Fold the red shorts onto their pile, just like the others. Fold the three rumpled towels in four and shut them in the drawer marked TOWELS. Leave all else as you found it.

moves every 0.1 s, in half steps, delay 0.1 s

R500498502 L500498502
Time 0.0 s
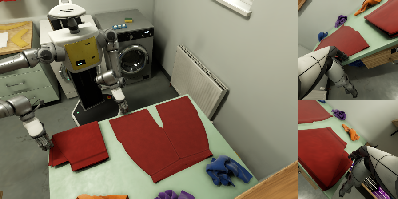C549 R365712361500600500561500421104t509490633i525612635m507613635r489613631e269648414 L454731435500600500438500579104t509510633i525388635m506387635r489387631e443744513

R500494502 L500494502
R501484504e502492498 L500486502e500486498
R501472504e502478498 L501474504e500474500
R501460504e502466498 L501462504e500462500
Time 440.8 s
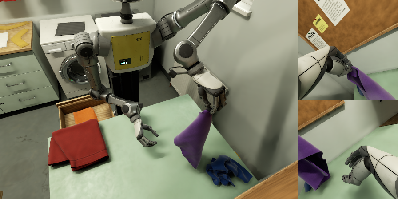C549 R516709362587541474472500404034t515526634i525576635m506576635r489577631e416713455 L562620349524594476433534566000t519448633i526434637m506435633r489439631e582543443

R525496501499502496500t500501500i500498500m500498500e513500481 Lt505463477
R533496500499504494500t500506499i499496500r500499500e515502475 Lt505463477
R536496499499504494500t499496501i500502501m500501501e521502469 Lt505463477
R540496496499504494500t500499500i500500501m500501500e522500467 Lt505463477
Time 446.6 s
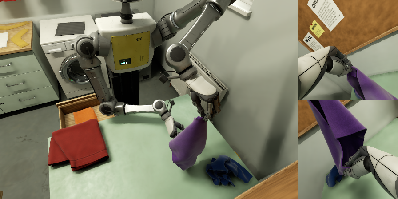C549 R563701365590535476474500403000t517543635i526553636m508553636r489552631e441707419 L552618339524594477433534566000t519448633i526434637m506435633r489439631e573542435

R549472523501492504500t506544475e537466442 L480498480t505463477
R538474519501492504500t506544475e532468447 L484498483t505463477
R523476516501492504500t506544475e518474456 L491498487t505463477
R507476515501492504500t506544475e503482465 L498496492498500500500t505463477
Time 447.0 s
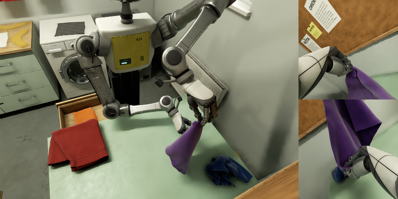C549 R573696369591537480479500402000t517543635i526553636m508553636r489552631e449701408 L549618335524594477433534566000t519448633i526434637m506435633r489439631e569543431

R490478524500492502500t506544475e491492477 L507496496t505463477
R481480536500492502500t506544475 L512496500t505463477
R475482548501492504500t506544475 L517498503t505463477
R471484550501492504500t506544475 L522498506t505463477
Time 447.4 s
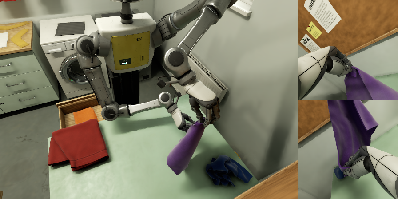C549 R571692375591539485484500401000t517543635i526554636m508553636r489552631e448699404 L551618334524594476433534566000t519448633i526434637m506435633r489439631e570544431

R474486546500494502500t506544475e481508506 L520498506t505463477
R478490535500494502500t506544475 L517498505t505463477
R486496521t506544475 Lt505463477
R493498507t506544475 Lt505463477
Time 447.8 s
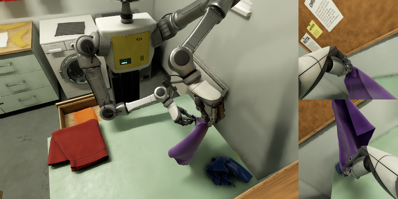C549 R567690383591541489488500401000t517543635i526554636m508554636r489552631e444701406 L555618334524594476433534566000t519448633i526434637m506435633r489439631e573544432

Rt506544475 L498498502t505463477
Rt506544475 Lt505463477
Rt506544475 Lt505463477
Rt506544475 Lt505463477
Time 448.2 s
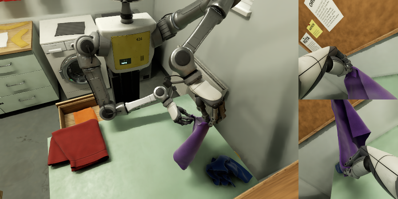C549 R566690384591541489489500401000t517543635i526554636m508554636r489552631e444701406 L556618334524594476433534566000t519448633i526434637m506435633r489439631e573545433

Rt506544475 Lt505463477
Rt506544475 Lt505463477
Rt506544475 Lt505463477
Rt506544475 Lt505463477
